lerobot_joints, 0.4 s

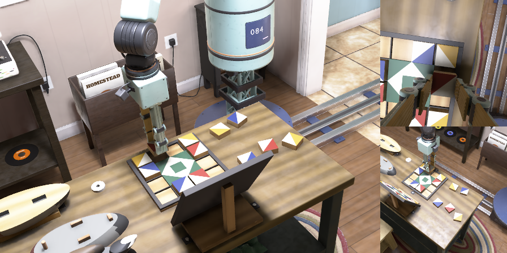R joints 53 51 93 1 37 37, 545 -668 73, 0 2 -100, -100 1 0, 47. Torso joints 146. Camera 1565 -1041 944, -71 34 -61, 49 87 -9
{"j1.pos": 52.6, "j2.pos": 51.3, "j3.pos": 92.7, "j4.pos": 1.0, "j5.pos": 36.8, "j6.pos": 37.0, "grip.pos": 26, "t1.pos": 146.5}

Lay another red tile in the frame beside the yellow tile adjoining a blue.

{"j1.pos": 52.6, "j2.pos": 51.6, "j3.pos": 92.8, "j4.pos": 0.4, "j5.pos": 35.7, "j6.pos": 37.4, "grip.pos": 23, "t1.pos": 146.5}
